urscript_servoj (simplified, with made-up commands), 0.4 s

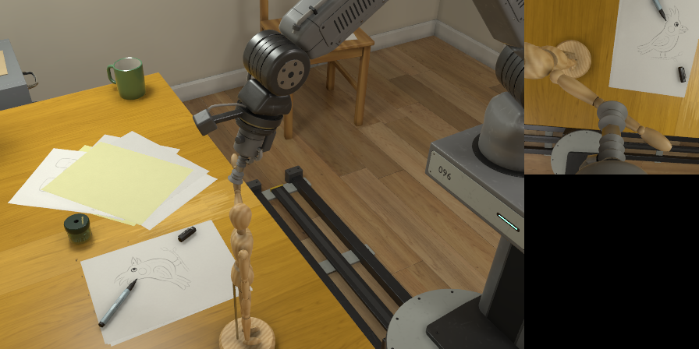R joints 21 29 19 94 -14 39 164, 627 -60 290, 35 -3 -94, 32 -94 15, 40. Torso joints 511. Camera 916 589 857, -36 -70 -62, -88 47 -2
servoj([0.3590, 0.5002, 0.3294, 1.6396, -0.2451, 0.6798, 2.8575])
rq_move(0)
set_torso([0.511])

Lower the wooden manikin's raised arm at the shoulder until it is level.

servoj([0.3179, 0.5231, 0.2570, 1.6718, -0.2051, 0.6131, 2.8190])
